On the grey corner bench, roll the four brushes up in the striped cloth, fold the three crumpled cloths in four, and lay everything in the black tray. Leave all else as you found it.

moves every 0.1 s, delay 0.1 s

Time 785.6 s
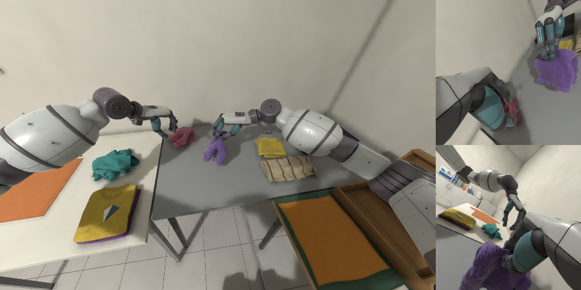C542 R498608383445584502417445505004t522539653i530563655m511565657e627588303 L440604385510598514444517419025t522465653i530419654m506420654e352575267 E490542

R511491534501516501500e507488500
R511491534501516501500
R511492534501516501500
R510493534501517501500
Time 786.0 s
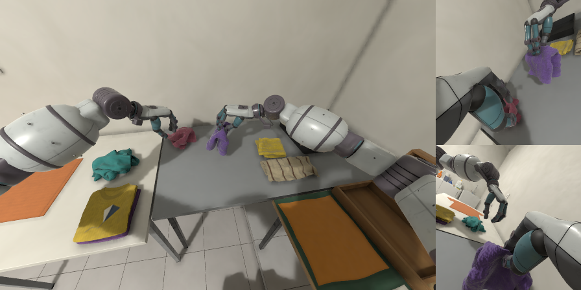C542 R502604397446583514420444522004t521539653i530562655m511565657e628584304 L440604385510598514444517419025t522465653i530419654m506420654e352575267 E490542

R510494534501517501500
R510495534501517501500e503483505
R509496534501517501500
R509498535501517501500
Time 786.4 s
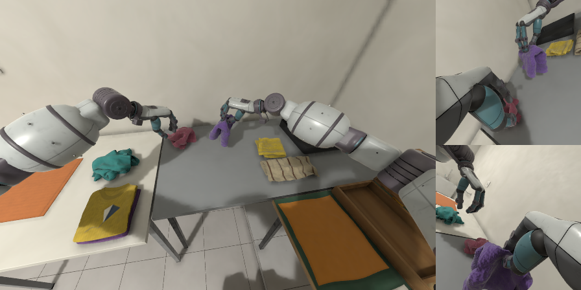C542 R507602412450582527428443540004t520539653i530562655m511565657e629579306 L440604385510598514444517419025t522465653i530419654m506420654e352575267 E490542

R509500536501517500500
R509500537502517500500
R509500538502517500500
R509501538501517500500
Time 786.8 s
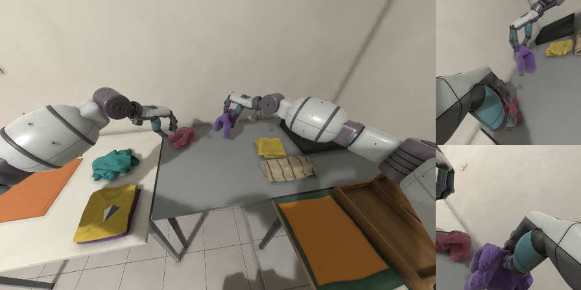C542 R511601428457582539440442556004t518539653i530562655m511566657e627573310 L440604385510598514444517419025t522465653i530419654m506420654e352575267 E490542

R509502538501517500500
R508502538502517501500
R508503536502518501500
R509503534501518500500
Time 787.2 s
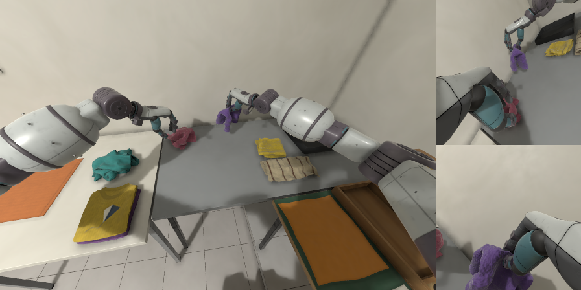C542 R515602444467581548455441567004t517540653i530561654m511566657e618582314 L440604385510598514444517419025t522465653i530419654m506420654e352575267 E490542

R508503530501518500500
R507504526502517500500t508537486
R505512519501513500500
R505518514501509499500e482515501
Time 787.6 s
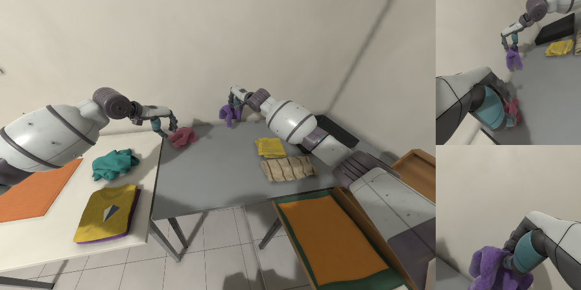C542 R518603457478580556473440575003t516540653i530561654m511566657e605593316 L440604385510598514444517419025t522465653i530419654m506420654e352575267 E490542

R504519509501506499500
R502515506
R500509502500502500500
R501503501
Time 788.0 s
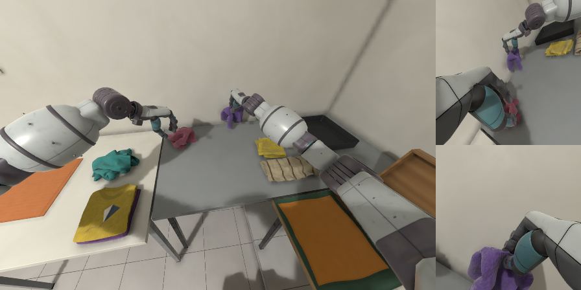C542 R520610462484580558479440577003t516540653i530560654m511566657e599598317 L440604385510598514444517419025t522465653i530419654m506420654e352575267 E490542

hold
R500500500
hold
hold
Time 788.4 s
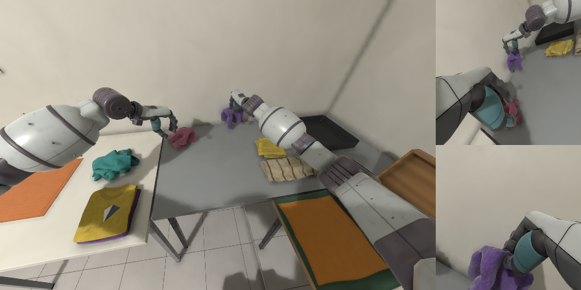C542 R520611462485580558480440578003t516540653i530560654m511566657e599599317 L440604385510598514444517419025t522465653i530419654m506420654e352575267 E490542

hold
R500503497
R501507494501500499500
R503511490
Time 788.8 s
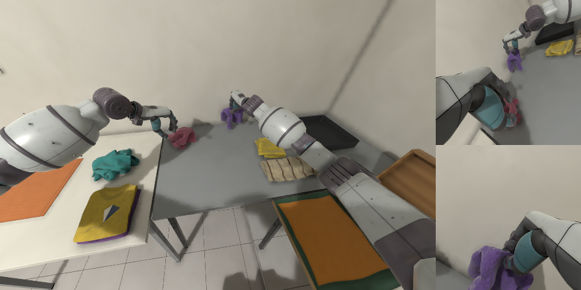C542 R520611462484580558480440578003t516540653i530560654m511566657e599599316 L440604385510598514444517419025t522465653i530419654m506420654e352575267 E490542

R503514488
R503515486
R504515486
R504514485
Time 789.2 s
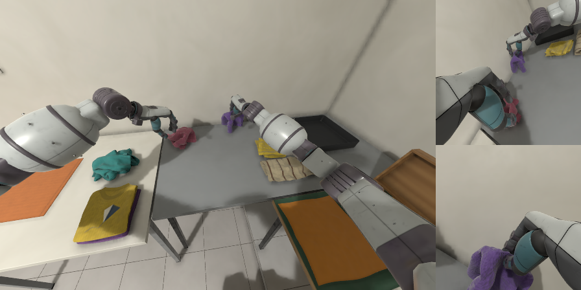C542 R521617457485580559480440577003t516540653i530560654m511566657e601604312 L440604385510598514444517419025t522465653i530419654m506420654e352575267 E490542

R504515485
R504514485
R504514485
R504514485
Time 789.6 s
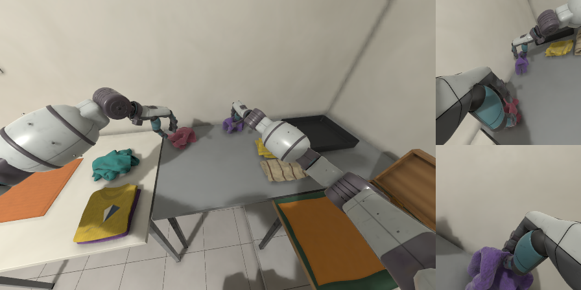C542 R523623450485580559480440577003t516540653i530560654m511566657e605608307 L440604385510598514444518419025t522465653i530419654m506420654e352575267 E490542

R504515486e510507489
R504515486e510506489
R504514486e508508487
R504514485
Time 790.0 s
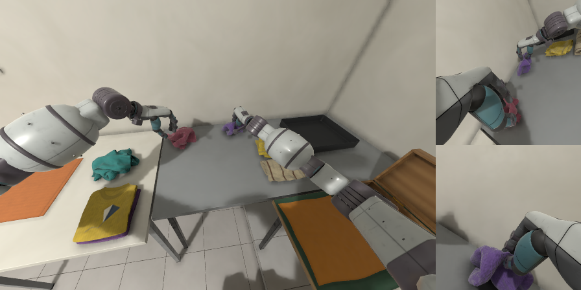C542 R525628444485580559480440577003t516540653i530560654m511566657e609611301 L440604385510598514444517419025t522465653i530419654m506420654e352575267 E490542

R504514485
R504514485
R505514485
R504514485
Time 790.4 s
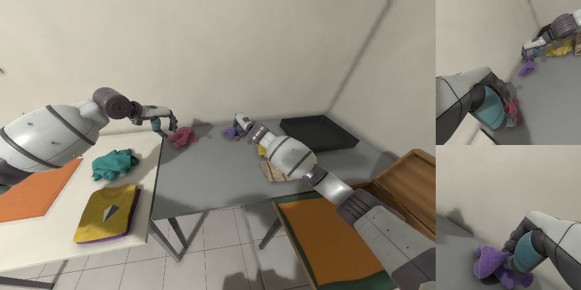C542 R526634438485580559480440577003t516540653i530560654m511566657e611616295 L440604385510598514444518419025t522465653i530419654m506420654e352575267 E490542

R504513484499500500500
R504513484
R504512484
R504511486
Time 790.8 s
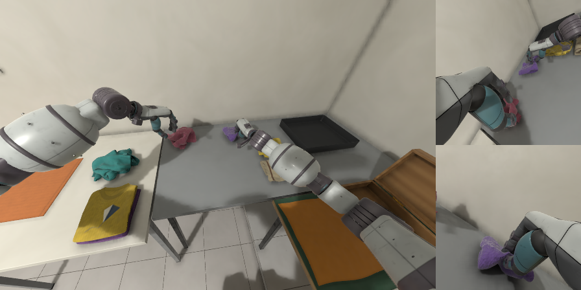C542 R528640431485580558480440578003t516540653i530560654m511566657e614619289 L440604385510598514444518419025t522465653i530419654m506420654e352575267 E490542

R504508489499500500500
R503507491
R502505494
R501503496
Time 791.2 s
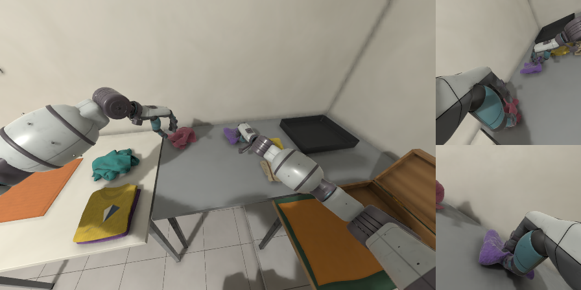C542 R530644426485581557479441578003t516539653i530560654m511566657e616621285 L440604385510598514444518419025t522465653i530419654m506420654e352575267 E490542

hold
hold
hold
Rt509533488i498481491m496484491
Rt507518495i499498498m495496495
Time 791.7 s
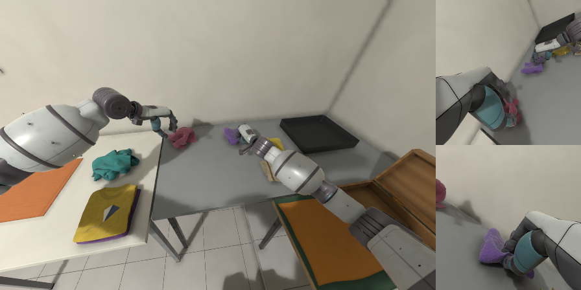C542 R530644425485581557479441578003t516539653i530560654m511566657e617621284 L440604385510598514444517419025t522465653i530419654m506420654e352575267 E490542

Rt506501499i499515500m496511497
Rt506494500i499520500m498515498
Rt506491501i500519499m499514498
hold
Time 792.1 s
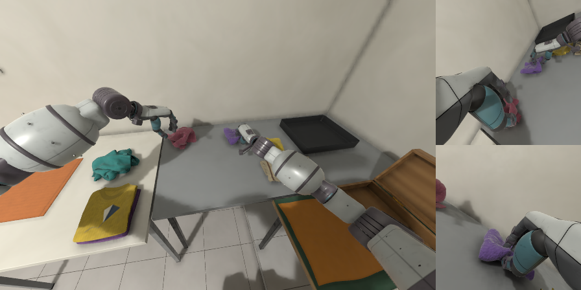C542 R530644425485581557479441578020t521537652i530577654m507579655e617621284 L440604385510598514444517419025t522465653i530419654m506420654e352575267 E490542

Rt500498500i500503500m499502500
Rt499500500i500499501
Ri500498501
hold
Ri500499500
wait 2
R500496498499500499500
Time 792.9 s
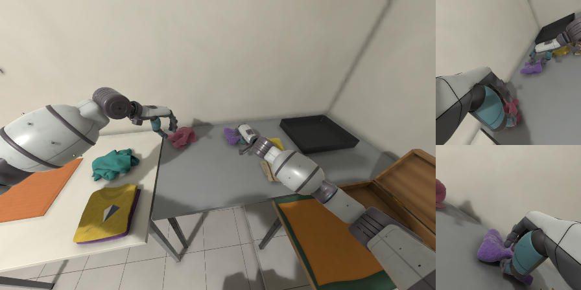C542 R530644425485581557479441578029t521533653i530583655m505583654e617621284 L440604385510598514444517419025t522465653i530419654m506420654e352575267 E490542

R501490495498500499500e510488505
R501483493496499499500e514481508
R501480494495499498500e513479510
R498477496494499498500e510478514
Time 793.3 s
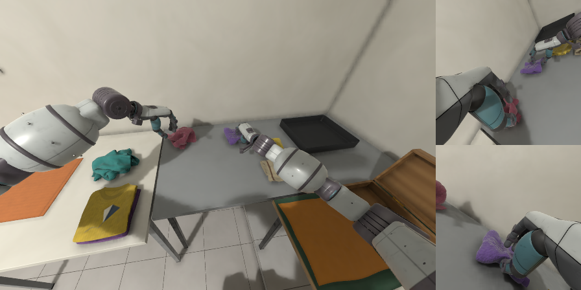C542 R530641423486583555478444580029t521533653i530582655m505583654e620617286 L440604385510598514444517419025t522465653i530419654m506420654e352575267 E490542

R495478498493498498500e507477516
R490477499493497499500e504478518
R488477499494497499500
R486480498493497498500
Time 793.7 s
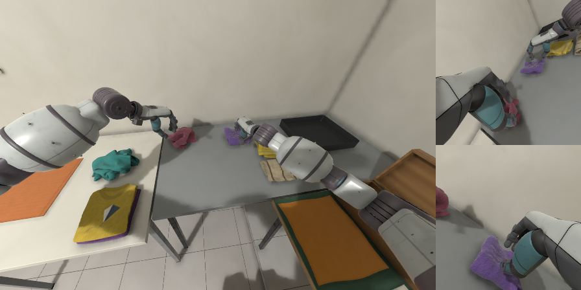C542 R528631421487587547475451584029t521533653i530582655m505583654e623608292 L440604385510598514444518419025t522465653i530419654m506420654e352575267 E490542

R485480499493497497500
R484482500492496497500
R483484502491495497500
R481485503491495497500
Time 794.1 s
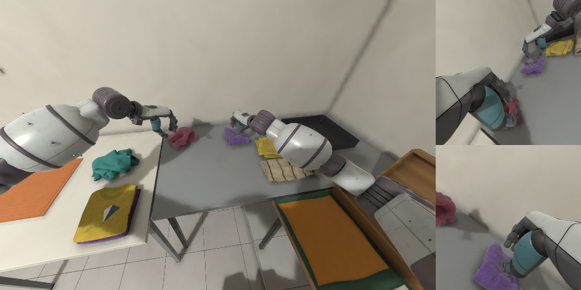C542 R522624420488592537469461587029t521533653i530582655m505583654e621601300 L440604385510598514444517419025t522465653i530419654m506420654e352575267 E490542

R480487504491495497500
R480489503492496497500
R483490504494496498500
R486494503495497499500
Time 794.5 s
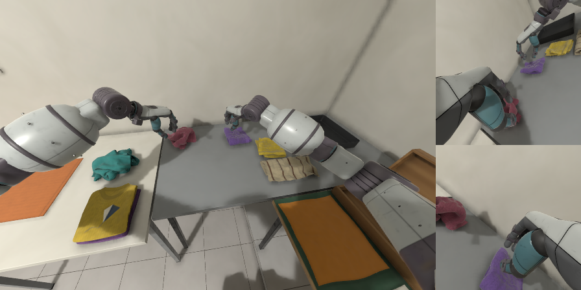C542 R514618421491597524462474589029t521533653i530582655m505583654e614595309 L440604385510598514444517419025t522465653i530419654m506420654e352575267 E490542

R491497502496498499500
R494498501
hold
hold
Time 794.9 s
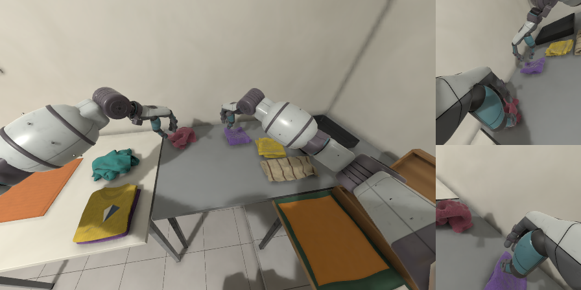C542 R510616422492598519458479589029t521533653i530582655m505583654e609593314 L440604385510598514444517419025t522465653i530419654m506420654e352575267 E490542

hold
L499502503500497500500t500504500i500496500m500495500
L498504507500494500500t500508500i500492500m500492500
L496508511500490500500t500511500i500490500m500490500e503501504
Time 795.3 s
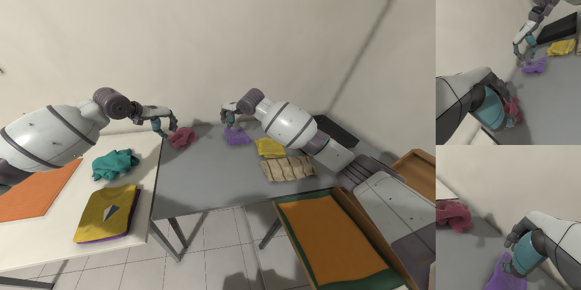C542 R510616422491598519459479589029t521533653i530582655m505583654e609593314 L440604386510598515446517418029t521467653i530417654m506417654e352576268 E490542

L495510514500486500500t500509500i500492500m500492500
L496511515500485500500
L497512514501485500500
L496512514501485501500m500499500
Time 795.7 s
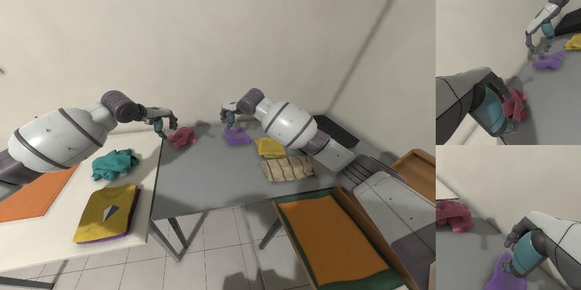C542 R510616422491598519459479589029t521533653i530582655m505583654e609593314 L438608391507599516463517409049t521477653i530408654m506407654e354577270 E490542

L495513514500484501500
L496514514500484500500
L497515514501485500500
L498515513501485501500
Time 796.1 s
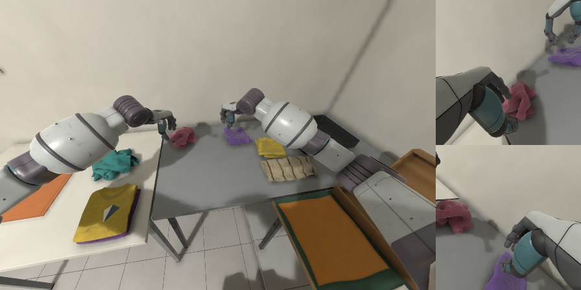C542 R510616422491598519459479589029t521533653i530582655m505583654e609593314 L436614397503599516485517403050t521477653i530407654m506407654e358582273 E490542

L498516513501485501500e513509510
L498518513500485500500
L497518512500485500500
L498520511500485501500
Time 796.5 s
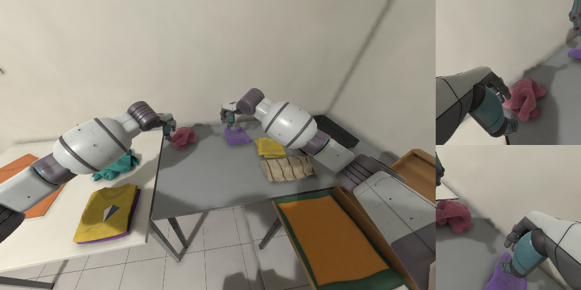C542 R510616422491598519459479589029t521533653i530582655m505583654e609593314 L435621403500599517506517402050t521477653i530407654m506407654e364586277 E490542

L498520511501485501500
L499519510501486501500
L499517508500489501500
L500512506500491501500
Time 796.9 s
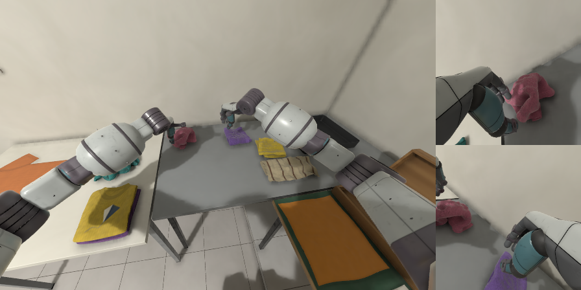C542 R510617422492598519459479589029t521533653i530582655m505583654e609593314 L434629407496598517526517405050t521477653i530407654m506407654e371592281 E490542

L500508504500494500500
L500505502500497500500
hold
L500500500
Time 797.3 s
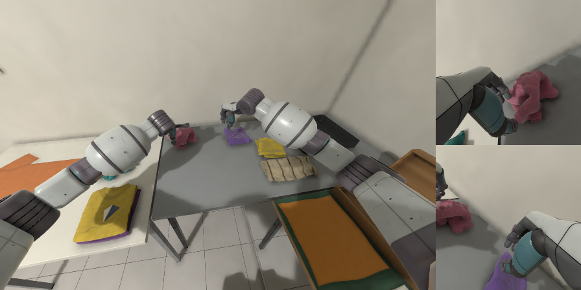C542 R510616422491598519459479589029t521533653i530582655m505583654e609593314 L434633409494599516533517407050t521477653i530407654m506407654e375594283 E490542

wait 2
L501502501e500498501
L501505501500499500500e501499501
L500506501
L500506501
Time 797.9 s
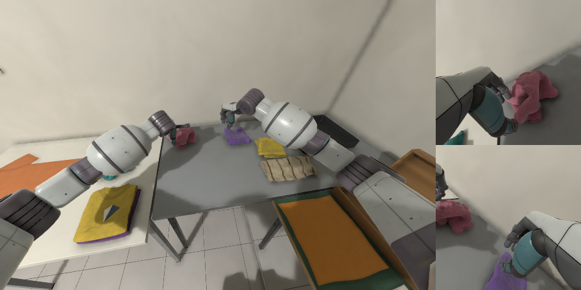C542 R510617422491598519459479589029t521533653i530582655m505583654e609593314 L434634409494598516534517407050t521477653i530407654m506407654e375594284 E490542

L500505502
L500506502500499500500
L500506501
L501506501
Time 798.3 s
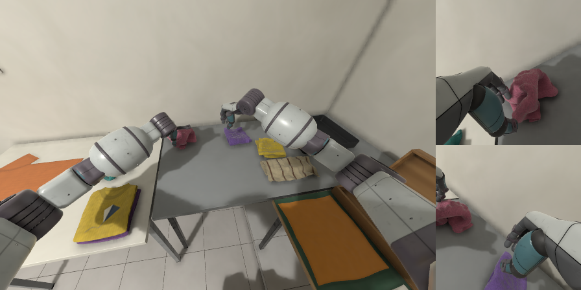C542 R510617422491598519459479589029t521533653i530582655m505583654e609593314 L434636410494599516535517408050t521477653i530407654m506407654e376595284 E490542

L500506501
L500506501500499500500
L500506501
L501505501
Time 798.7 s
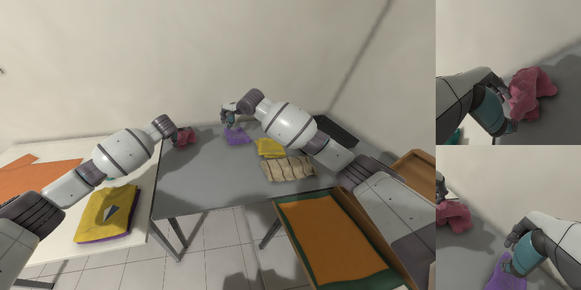C542 R510617422491598519459479589029t521533653i530582655m505583654e609593314 L434639410494599516536517408050t521477653i530407654m506407654e377597284 E490542

L500505501
L500505501
L500506501501499500500
L501506501
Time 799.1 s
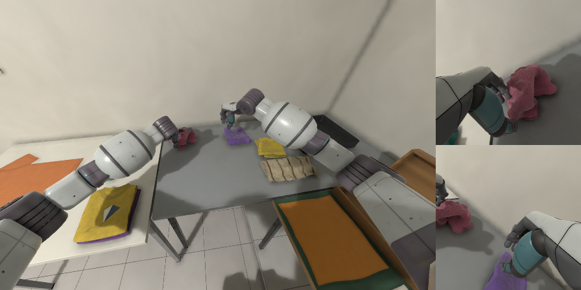C542 R510617422491598519459479589029t521533653i530582655m505583654e609593314 L434641411494599516536517408050t521477653i530407654m506407654e378598284 E490542

L501506501
L501506501
L500506501
L500506501
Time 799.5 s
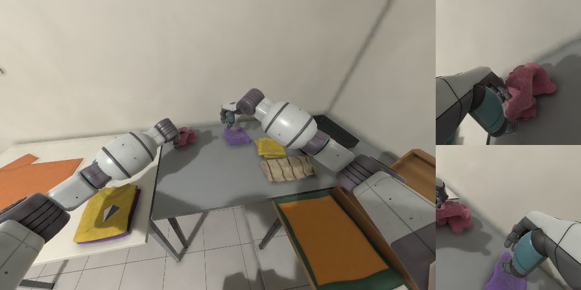C542 R510617422491598519459479589029t521533653i530582655m505583654e609593314 L434643411494598517537518409050t521477653i530407654m506407654e379599284 E490542

L500506501
L500506500e500499502
L500505500
L500505501
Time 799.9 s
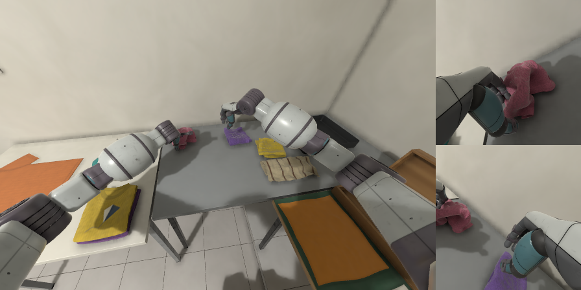C542 R510617422491598519459479589029t521533653i530582655m505583654e609593314 L434646411494598517537518409050t521477653i530407654m506407654e379599284 E490542

L501505501
hold
hold
hold
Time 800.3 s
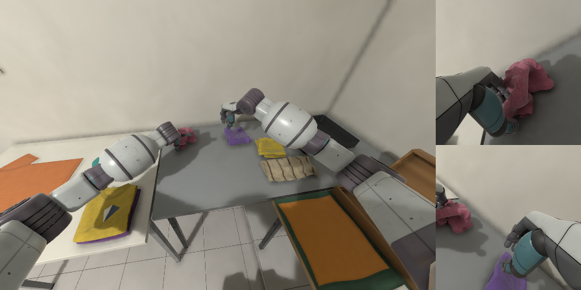C542 R510616422491598519459479589029t521533653i530582655m505583654e609593314 L435648411494598517537518409050t521477653i530407654m506407654e379600284 E490542

hold
Lt500498500i500501500m500502500
Lt500495500i500504500m500505500
Lt500495500
Lt500496500i500504500m500505500
Lt500496500i500504500m500504500
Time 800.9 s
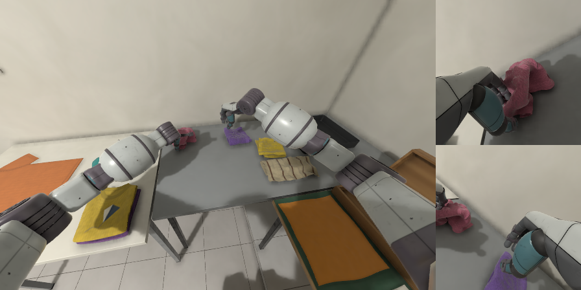C542 R510616422491598519459479589029t521533653i530582655m505583654e609593314 L435647411494598517537518409041t522473653i530411654m506411654e379600284 E490542

Li500504500m500505500
Lt500496500i500504500m500504500
Lt500496500i500504500m500504500
Lt500496500i500504500m500504500
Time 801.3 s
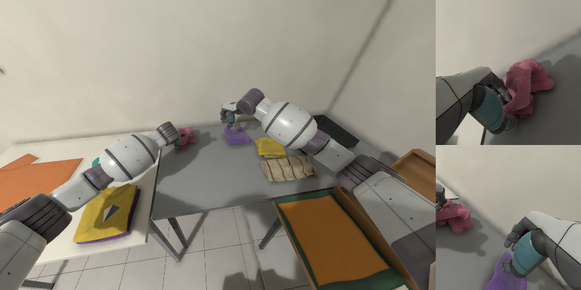C542 R510616422491598519459479589029t521533653i530582655m505583654e609593314 L435647411494598517537518409033t522469653i530415654m506417654e379600284 E490542

Lt500496500i500504500m500504500
Lt500496500i500504500m500505500
Lt500496500i500504500m500505500
Lt500496500i500504500m500505500
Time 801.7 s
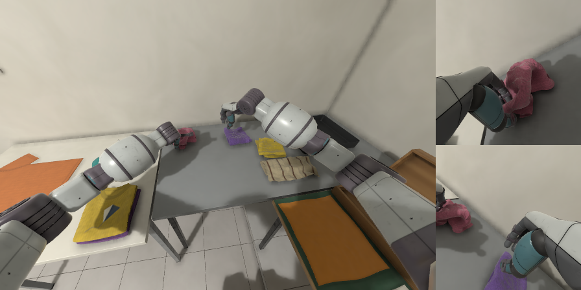C542 R510616422491598519459479589029t521533653i530582655m505583654e609593314 L435647411494598517537518409023t522464653i530420654m506422654e379600284 E490542

Lt499496500i500504500m500505500
Lt499496500i500504500m500505500
Lt500496500i500504500m500505500
Lt500495500i500504500m500505500
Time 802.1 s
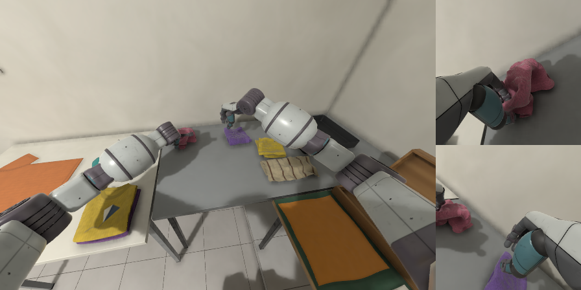C542 R510616422491598519459479589029t521533653i530582655m505583654e609593314 L435647411494598517537518409011t521459653i530426654m506429654e379600284 E490542

Lt500495500i500505500m500505500
Lt500495500i500505500m500505500
Lt500495500i500505500m500505500
Lt500495500i500505500m500505500
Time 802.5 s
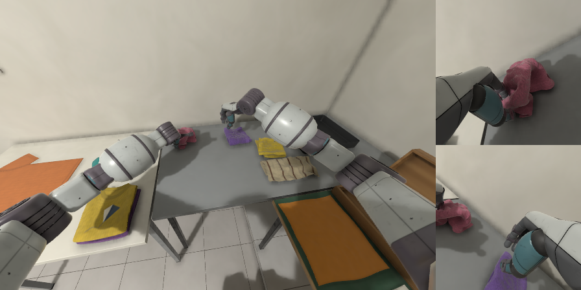C542 R510616422491598519459479589029t521533653i530582655m505583654e609593314 L435647411494598517537518409001t522454653i530431655m506435655e379600284 E490542

Lt500494500i500506500
Lt500497499i500508499
Lt501487496i499509497m500504498
Lt502473491i499517493m500508496
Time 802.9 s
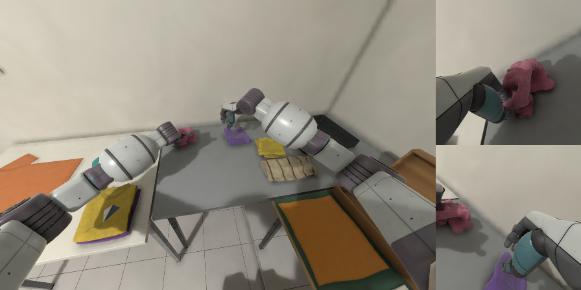C542 R510616422491598519459479589029t521533653i530582655m505583654e609593314 L435647411494598517537518409000t521454655i530433656m506438655e379599284 E490542

Lt504461484i498524489m501511494
Lt504461482i498527487m501510494
hold
hold
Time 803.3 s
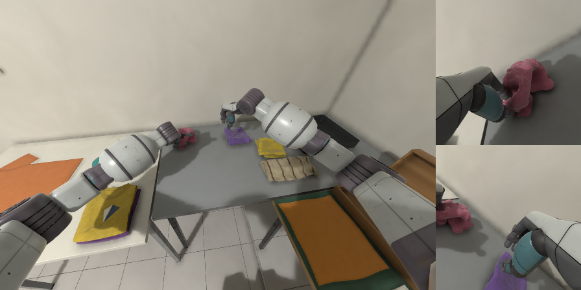C542 R510616422491598519459479589029t521533653i530582655m505583654e609593314 L435647411494598517537518409000t522449654i532433656m506446651e379600284 E490542

Lm501504498
hold
hold
R502498498499500501500 L501492499
